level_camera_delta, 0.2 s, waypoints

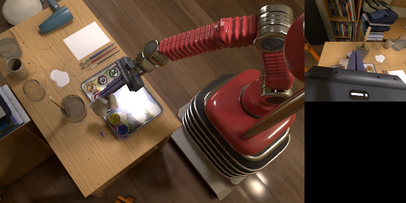R -105 1165 428, -71 60 -37, -45 1 89, 2. Camera 2126, 7 94 33, 100 -7 0

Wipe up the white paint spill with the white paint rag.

R479483593501517502498
